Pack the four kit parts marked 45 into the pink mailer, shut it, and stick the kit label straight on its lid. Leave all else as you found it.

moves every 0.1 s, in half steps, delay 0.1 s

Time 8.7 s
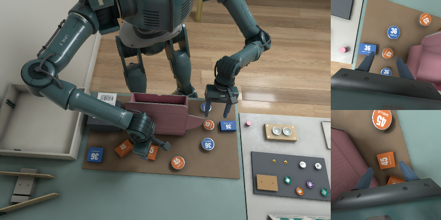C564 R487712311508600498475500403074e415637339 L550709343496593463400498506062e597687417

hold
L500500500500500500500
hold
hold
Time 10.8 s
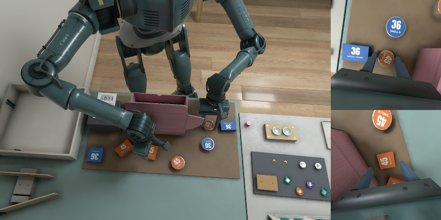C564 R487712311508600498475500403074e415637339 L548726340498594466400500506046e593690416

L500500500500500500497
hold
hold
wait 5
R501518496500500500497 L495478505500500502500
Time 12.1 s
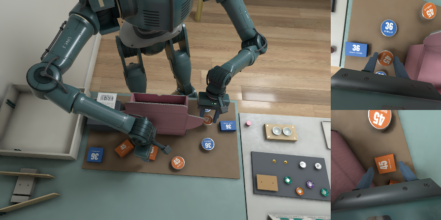C564 R488720311508600498474501403067e417640338 L543715343493594467400495508044e593688414

R502530498498500500497 L414438521502502509500e476472448
R500516500 L401460522501500506500e473466445
R500506500500500500497 L397482523500500502500e465464444
R500500500 L397504523496500497500e454472447
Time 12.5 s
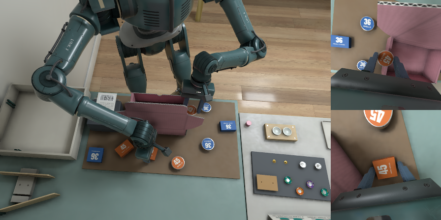C564 R488726310508600498474500403061e419642337 L524703347488594468401490509044e588683404

R500500500500500500497 L401524524497498493500e447476452
L409542526498496491500e441488461
R500500500500500500497 L417556526498496491500e440490467
L430568524500498492500e445504480
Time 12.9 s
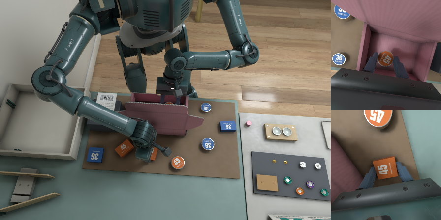C564 R488726310508600498474500403057e419642337 L504710353494594466400496507044e577678393

L445568519499500494500e450518494
L465560513499500496500e467522503
L483544505
L494522501
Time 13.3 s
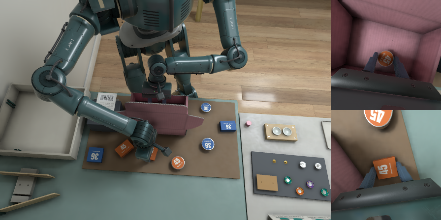C564 R488726310508600498474500403056e419642337 L493723356498594466400500506044e567680391

hold
hold
hold
L502500500500500500513
hold
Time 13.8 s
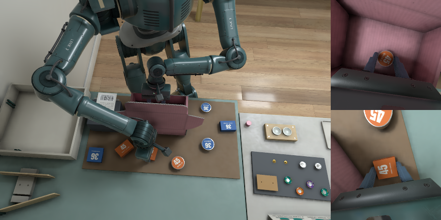C564 R488726310508600498474500403056e419642337 L493725356498594466400500506044e566681391

hold
hold
R500488498 L502488502
R502466492 L503466505
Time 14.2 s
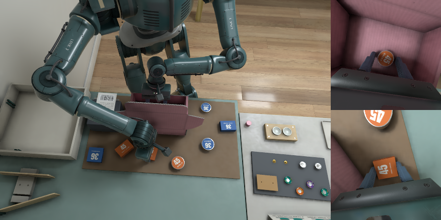C564 R488726310508600498474500403056e419642337 L493725357498594466400500506057e566681392

R503438484 L515446507500506500500e523456480
R506416479500498500500 L535434507498512500500e547442481
R511400478500496500500 L561430503496520497510
R514396482500494500500 L578436496496526497500
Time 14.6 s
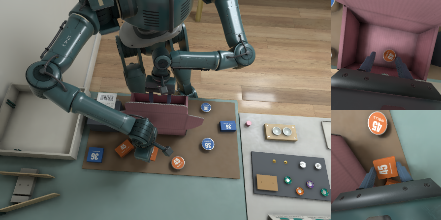C564 R489711307508600497475500403056e418637338 L498713358496593465401500512057e571674389

R513394488500494500500 L589444486496530499500
R513394495500496500500e507454504 L593454477496532499500
R514392501500496500500e511450504 L595464467498534502500
R517394508500494502500 L595472457498534502500
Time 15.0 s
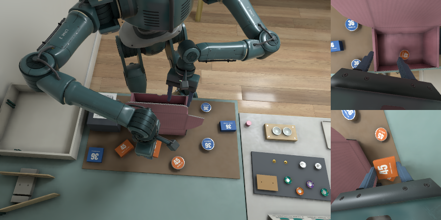C564 R492688305509600498479499402056e419628338 L517701354488592463406502534067e591665395

R517396518500494502500 L593482446497532504500
R518400530502494502500 L585490438497530505500
R520404543502494500500 L578498429497530505500
R521412557502492500500 L570506421497530505500
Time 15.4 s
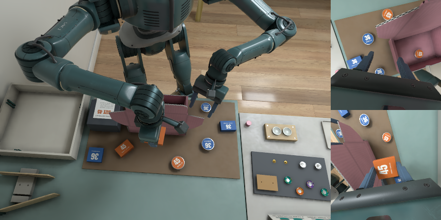C564 R495665310508600498483500401056e422619340 L536698342476591465417499555067e606660406

R520428570502492502500 L559514414498528508500
R522448578502494502500e508464512 L544522409498524510500
R524472583502494500500e508470510 L524530403498522510500
R521496584502494500500 L504534401498520510500
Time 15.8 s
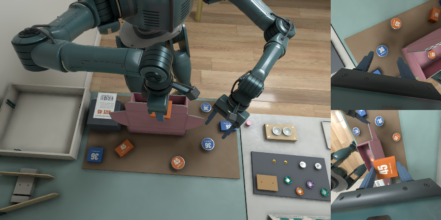C564 R500652326507600499488500401056e424611342 L548701323463588469429494570067e605660405

R520524582502494500500 L481538406496518509500
R520548578502496500500 L458538418494514509500
R519568567502496500500 L438532434492512507500
R517586555 L420526451491514506500
